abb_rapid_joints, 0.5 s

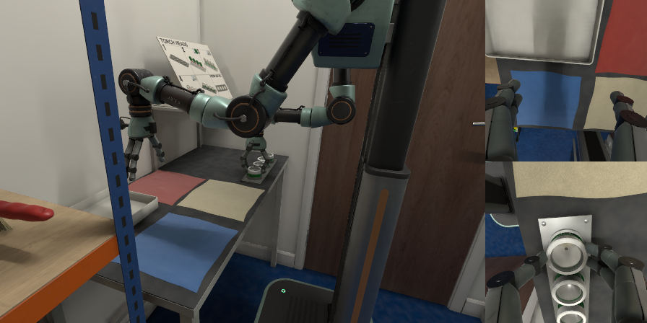R joints -15 -9 104 -9 -88 0, 331 -195 802, 0 0 -100, 100 -4 0, 52, tips 0 -34 145, 12 34 146, -12 35 146. L joints 25 0 81 0 -106 90, 544 238 935, 0 0 -100, 0 -100 0, 126, tips 0 75 145, 12 -74 147, -12 -74 147. Torso joints 840. Base. Camera 58 830 1216, 29 -89 -34, -95 -32 3
T_ROB_R: MoveAbsJ [-15.3,-9.0,103.6,-8.8,-88.1,0.3], vmax, fine, tool0;
T_ROB_R: g_MoveTo 51.8;
T_ROB_R: Set_thumb [0.0,-34.5,144.9];
T_ROB_R: Set_index [11.5,33.7,146.2];
T_ROB_R: Set_middle [-11.5,35.0,146.3];
T_ROB_L: MoveAbsJ [24.7,0.0,81.5,0.0,-106.2,90.0], vmax, fine, tool0;
T_ROB_L: g_MoveTo 126.1;
T_ROB_L: Set_thumb [0.0,75.1,145.4];
T_ROB_L: Set_index [11.5,-74.1,146.5];
T_ROB_L: Set_middle [-11.5,-74.1,146.5];
Set_torso [840.2];
Set_base [0.0,0.0,0.0];

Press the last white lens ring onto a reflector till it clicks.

T_ROB_R: MoveAbsJ [-14.9,-8.7,101.9,-8.5,-86.9,0.6], vmax, fine, tool0;
T_ROB_R: g_MoveTo 37.0;
T_ROB_R: Set_thumb [0.0,-6.1,135.4];
T_ROB_R: Set_index [11.5,10.8,140.2];
T_ROB_R: Set_middle [-11.5,11.0,140.4];
T_ROB_L: MoveAbsJ [24.9,0.0,81.1,-0.1,-106.1,90.0], vmax, fine, tool0;
